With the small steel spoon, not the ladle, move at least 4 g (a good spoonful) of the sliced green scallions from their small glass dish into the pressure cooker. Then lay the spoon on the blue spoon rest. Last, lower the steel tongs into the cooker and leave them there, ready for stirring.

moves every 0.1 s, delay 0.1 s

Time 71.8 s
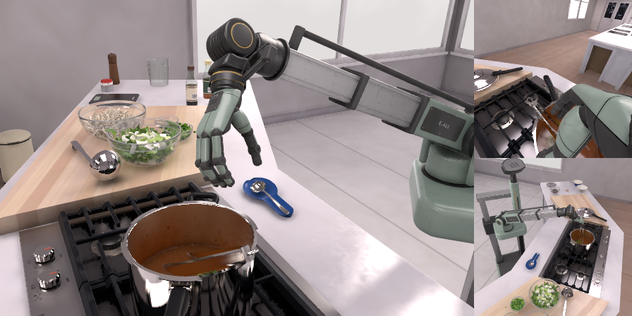C524 R502581415540590481437511423065t515507624i521587625m504587625r487588622e518543459

hold
hold
hold
hold
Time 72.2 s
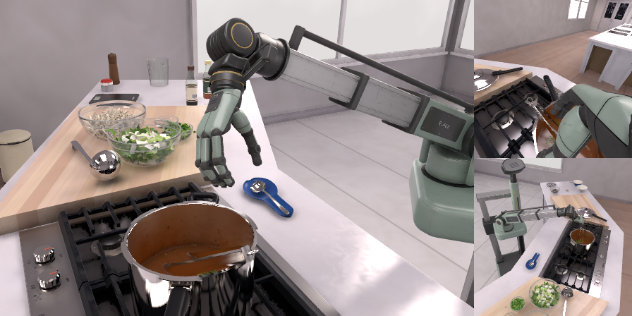C524 R502581415540590481437511423065t515507624i521587625m504587625r487588622e518543459

hold
hold
hold
hold
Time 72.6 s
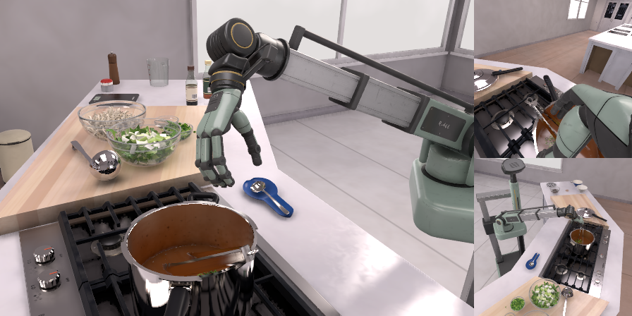C524 R502581415540590481437511423065t515507624i521587625m504587625r487588622e518543459

done
